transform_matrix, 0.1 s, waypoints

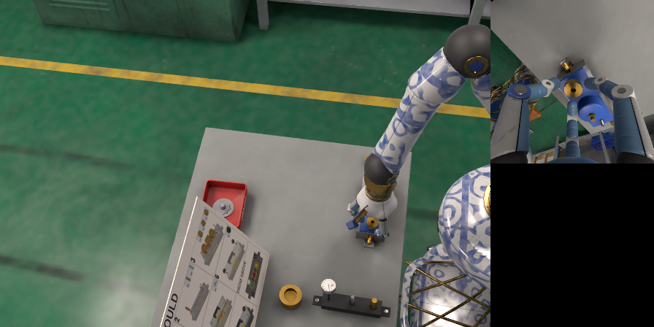R 376 46 79, -1 0 -100, 45 -89 0, 43, tips 0 -29 146, 26 15 146, -26 15 147. Base. Camera 417 793 1558, 17 -50 -85, -98 -19 -9
matrix: 0.892 0.453 -0.011 0.376 0.453 -0.892 -0.004 0.046 -0.011 -0.001 -1.000 0.079; gripper: 0.043; thumb: 0.000 -0.029 0.146; index: 0.026 0.015 0.146; middle: -0.026 0.015 0.147
base: 0.000 0.000 0.000

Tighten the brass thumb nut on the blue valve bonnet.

matrix: 0.596 0.803 -0.008 0.378 0.803 -0.596 -0.009 0.045 -0.012 -0.001 -1.000 0.079; thumb: 0.000 -0.030 0.146; index: 0.025 0.014 0.146; middle: -0.025 0.014 0.147
